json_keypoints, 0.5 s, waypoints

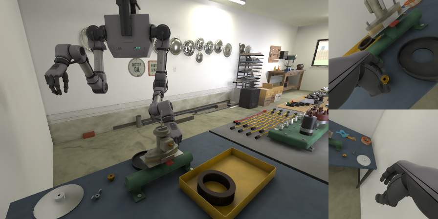R 409 -271 326, 0 0 -100, 100 0 0, 36, tips 15 21 124, 23 72 126, 5 72 125, -11 40 66, -27 38 59. L 448 274 28, 3 -5 -100, -89 -46 0, 37, tips 15 -21 125, 23 -73 126, 5 -72 125, -11 -40 66, -27 -38 59. Base. Camera 1164 283 466, -95 -5 -30, -5 100 -1
{"right": {"points": [409.5, -271.3, 446.2, 381.2, -270.9, 326.2, 437.7, -271.2, 326.2], "thumb": [14.7, 20.9, 124.2], "index": [22.8, 72.4, 125.7], "middle": [5.0, 72.3, 125.4], "ring": [-11.3, 40.4, 65.6], "little": [-27.1, 37.6, 59.2]}, "left": {"points": [444.3, 280.4, 147.8, 422.3, 260.9, 28.0, 472.7, 286.7, 27.9], "thumb": [14.9, -21.1, 124.6], "index": [22.8, -72.9, 125.8], "middle": [5.0, -72.4, 125.1], "ring": [-11.3, -39.7, 65.6], "little": [-27.1, -37.7, 59.1]}, "base": [0.0, 0.0, 0.000]}

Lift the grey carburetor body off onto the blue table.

{"right": {"points": [409.5, -271.3, 446.2, 381.3, -270.9, 326.2, 437.7, -271.2, 326.2], "thumb": [14.6, 20.3, 124.2], "index": [23.1, 72.9, 125.3], "middle": [5.0, 72.9, 125.4], "ring": [-11.5, 40.3, 65.1], "little": [-27.2, 37.7, 59.1]}, "left": {"points": [444.7, 281.4, 168.9, 422.4, 262.0, 49.2, 473.4, 287.6, 49.1], "thumb": [14.9, -19.6, 124.6], "index": [22.9, -73.6, 125.8], "middle": [5.0, -73.9, 125.1], "ring": [-11.4, -39.7, 65.3], "little": [-27.1, -37.6, 59.2]}}
